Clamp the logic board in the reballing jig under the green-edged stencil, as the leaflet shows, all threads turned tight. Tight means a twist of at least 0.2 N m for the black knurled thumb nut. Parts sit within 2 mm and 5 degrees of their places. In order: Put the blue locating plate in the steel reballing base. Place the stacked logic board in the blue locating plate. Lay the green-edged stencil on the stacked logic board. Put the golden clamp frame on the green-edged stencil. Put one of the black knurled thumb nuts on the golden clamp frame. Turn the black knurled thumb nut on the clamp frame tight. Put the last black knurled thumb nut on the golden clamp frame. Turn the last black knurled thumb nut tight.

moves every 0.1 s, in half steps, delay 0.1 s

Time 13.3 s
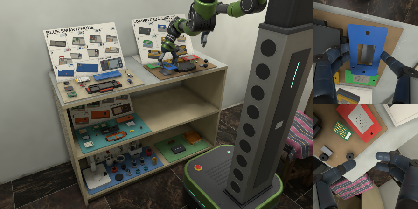C532 R577628648491599513499487599036t500473630i512526631m488526631e627554586 L518637591500600502424501435061t500539645i512461647m488461647e549559520

R503500494535410503500 L568476535521400499500
R503498494527432499500 L572490536530394497500
R502496496518456499500 L574496535533392491500
L572498536527390485500
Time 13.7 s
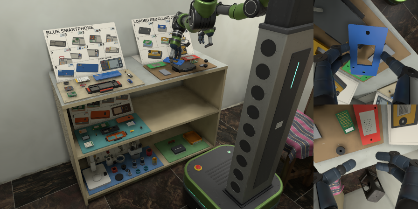C532 R578628647482596523459471587036t500473630i512526631m488526631e629557579 L529635598497599516471514405061t500539645i512461647m488461647e550558522

L571498538515392481500
R500500497 L567502536496398479500
R500500497501500499500 L560508535481408480500
L544512527471432483500
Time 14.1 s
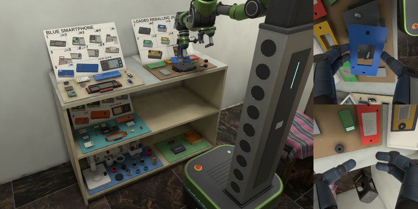C532 R577628647482595525456470584036t500473630i512526631m488526631e629557578 L541636604497599514534515407061t500539645i512461647m488461647e549556528

L529512519468454489500
L514506509475476494500
L507502502
hold
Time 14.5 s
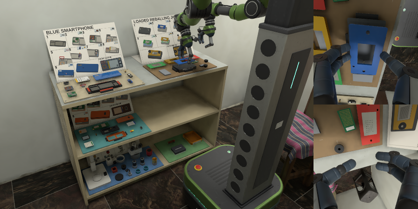C532 R577628647482595525456470584036t500473630i512526631m488526631e629557578 L543637606499600501547501412047t500531644i512467646m488467646e547549541

Lt500491499i500509499m500509499
Lt500494500i500507500m500507500
Lt500496500i500505500m500505500
Lt500498500i500503500m500504500
Lt500499501m500503500
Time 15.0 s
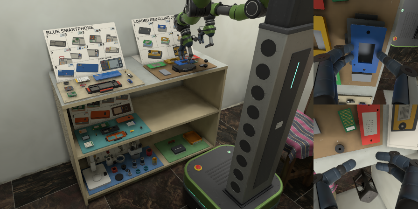C532 R577628647482595525456469584036t500473630i512526631m488526631e629557578 L544637606499600501548501412047t500532644i512468646m488468647e547549542

L500500497503500500500t500503501i500498500m500498500
L499496496506500500500t500510501i500491500m500491500
L499492496511500500500t500515500i500485500m500485500
L499486496517500501500t500514500m500486500
